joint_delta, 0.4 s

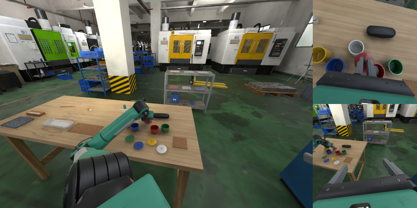R joints 57 19 -24 125 -115 84 4, 530 -18 355, 45 81 -37, 89 -44 13, 110. L joints -22 53 44 123 -140 95 43, 410 651 100, 42 42 -81, 71 -71 0, 10. Torso joints 546. Camera 104 78 566, 49 74 -46, 83 -56 0

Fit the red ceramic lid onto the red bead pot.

L493489493534505506502490
